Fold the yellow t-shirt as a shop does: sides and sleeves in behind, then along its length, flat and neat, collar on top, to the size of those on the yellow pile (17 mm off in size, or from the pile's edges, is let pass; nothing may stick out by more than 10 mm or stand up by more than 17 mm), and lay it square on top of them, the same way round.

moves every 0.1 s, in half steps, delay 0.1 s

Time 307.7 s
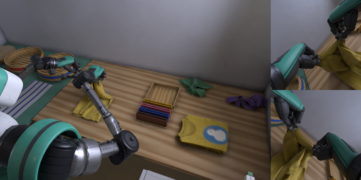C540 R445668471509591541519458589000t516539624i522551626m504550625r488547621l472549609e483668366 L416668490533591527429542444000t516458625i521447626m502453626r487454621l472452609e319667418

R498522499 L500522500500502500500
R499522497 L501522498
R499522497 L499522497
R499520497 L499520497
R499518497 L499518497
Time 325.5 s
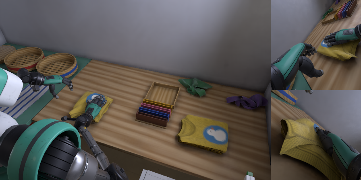C540 R438719458512588547522452585028t556604574i526641601m504653602r482645598l461621588e474687342 L397686468518598512418521447070t515496624i521411625m504411625r487410621l472409608e303671404

R500514500
R501514498i500499500
R501512498i500503495r500500499
Ri501504494r500499499
Ri501505492r500499499
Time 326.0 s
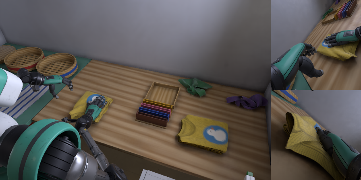C540 R438722458512587547522451585028t556604574i526640601m504654602r483645598l461621588e473687342 L397686468518598512418521447070t515496624i521411625m504411625r487410621l472409608e303671404

Ri501504493r500499499
Ri500501496r500499498
Ri500502495
Rr499501495
Ri500500501r499501497l499502497
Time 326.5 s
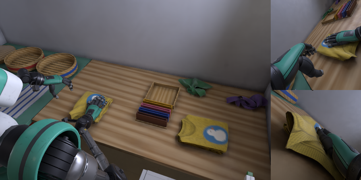C540 R438722458512587547522452585029t556604574i527643596m504654602r483644597l461621588e473687342 L397686468518598512418521447070t515496624i521411625m504411625r487410621l472409608e303671404

Ri500500502l499502496
Ri500499503r500500501l499503496
R500504500501500498500r500499503l500503495
Rt500500501r500499504l500501497
Rr500498504l500500499
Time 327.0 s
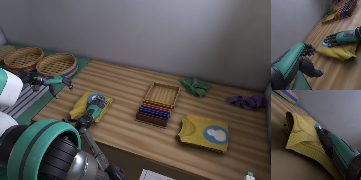C540 R438722458512587547522452585030t556604574i527644597m504654602r482646595l460622586e473687342 L397686468518598512418521447070t515496624i521411625m504411625r487410621l472409608e303671404

Rr500499502l500499500
R501500498t500499500l500499500
R501490498t500499500l499503496
R501478498t500500501
R499468497r501500501e513492505
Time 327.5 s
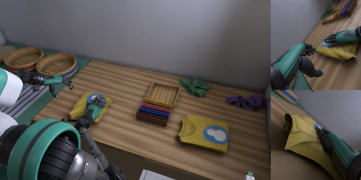C540 R438721458512587547521451585030t555604574i527644597m504654602r482645597l461619590e473687342 L397686468518598512418521447070t515496624i521411625m504411625r487410621l472409608e303671404

R499462497497500501500t500501500
R499460497r501500500l500502497
R499458497r500501498
R499460497
R499466497r499502497
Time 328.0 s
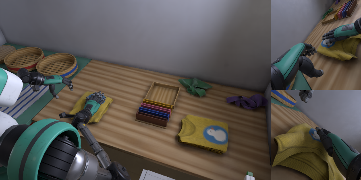C540 R437711457512588546522452585030t556604575i527644597m504654602r483643600l461621588e476686343 L397686468518598512418521447070t515496624i521411625m504411625r487410621l472409608e303670404

R499472497
R499480497
hold
Rr500503497
hold
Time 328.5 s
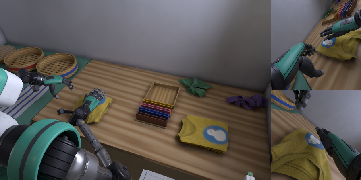C540 R437705456512588546522453585030t555604575i527644597m504654602r483643601l461621588e476685344 L397686468518598512418521447070t515496624i521411625m504411625r487410621l472409608e303670404

Rr500503497 Lt500498500i500501500r500501500l500501500
R502496497497498501500r500502497 L502500497500498500500t500492500i500507500m500506500r500507500l500506501
R503492490494496503500 L506502490497496501500t500487500i500512500m500512500r500512500l500511501
R505488482491494504500 L513506482496494500500t500487500i500513500m500512500r500512500l500513500
R507486479491494504500r500501498 L514506478496492500500t500489500i500512500m500512500r500512500l500511500
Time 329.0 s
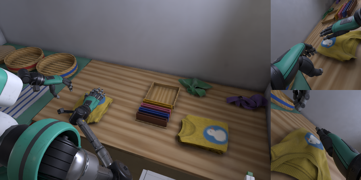C540 R437704455510589544521455587030t555604575i527644597m504654602r483644599l461621588e477684343 L397686467517598511419521445056t515488624i521418625m504417625r487417621l473415610e303671404

R507482476488492505500r500501498 L514506476496490500500t500497500i500502500m500501500r500506500l500504500
R507482474485492506500 L516506475496488500500t501486498i500507499m500504499r500504500l500503500
R508480473484492507500 L517508473495488502500t500499500i500502500m500503500
R509480471484492507500 L518508471493488501500t500496500i500504500m500503500
R508480470484490507500e532480495 L519508470493488501500t501486497i500509499m500506499r500501500
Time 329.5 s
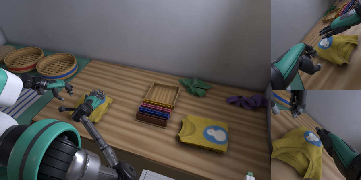C540 R439700448503594534517466592030t555604575i527644597m504654602r483642601l461621588e484681342 L402688460516598508424518437029t516473623i521430625m504427625r487428621l473426609e306674402

R509480471485490506500e532478495 L518508469493488501500t500498500i500501500m500501500
R509480471485490506500 L517508470494488499500t499506501i500497500
R508480470484492507500 L517506473496490500500t499511502i500494501
R507482474487492507500 L517508473495490502500
R508484477487492507500 L515508477495490502500
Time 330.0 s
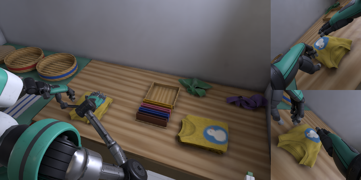C540 R441695440495598521510479597030t555604575i527644597m504654602r483642601l461621588e491676340 L407690452516599504432514428030t515475624i521430625m504429625r487429621l472427609e310678400

R507486479488494505500 L514506478496492500500
R505488482491494504500 L511504481496492500500
R502490488494496503500 L507502488
L503500495
hold
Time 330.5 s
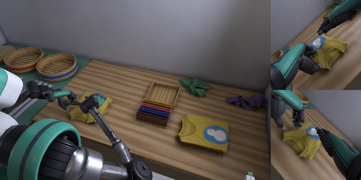C540 R443692434490599512505488599030t555604575i527644597m504654602r483642601l461621588e495673339 L410692447516599502437511423033t515477624i521429626m504429625r487429621l472427609e314681398

hold
Rr500501499
Rt504497501i499498502m500499501
Rt520478513i498489511m500492507r500497503
Rt521449532i496481518m500477517r502489510l501499501
Rt496423544i496473520m500469517r503476516l505493508
